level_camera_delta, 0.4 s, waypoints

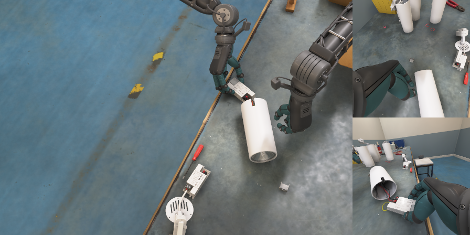R 88 1330 858, 46 78 -43, -71 3 -70, 34, tips 15 21 124, 23 70 125, 6 70 125, -10 44 56. L 194 1213 659, -38 86 35, -32 -48 82, 1, tips 15 -35 125, 16 -59 125, 7 -44 75, -10 -40 66. Base. Camera 1352, -7 87 49, 100 8 0

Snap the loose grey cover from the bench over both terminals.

R500500500500500500485t503539485i498480494m500482493 L505505456479540474501t500501500i500500500m500500500r500500500 B500500500
